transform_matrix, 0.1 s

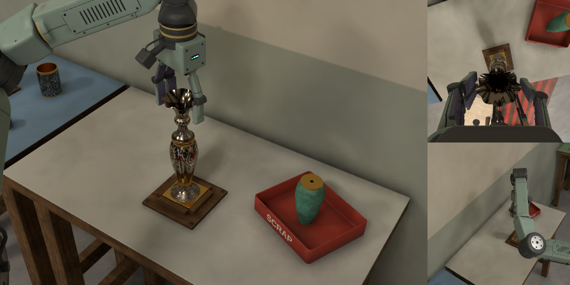R 685 -26 1043, 0 0 -100, -20 -98 0, 83. Base. Camera 58 -570 1604, 63 47 -62, 60 -80 0
matrix: 0.979 -0.205 0.002 0.685 -0.205 -0.979 0.001 -0.026 0.002 -0.001 -1.000 1.043; gripper: 0.083
base: 0.000 0.000 0.000

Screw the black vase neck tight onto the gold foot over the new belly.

matrix: 0.967 0.254 0.001 0.685 0.254 -0.967 0.002 -0.026 0.002 -0.001 -1.000 1.043
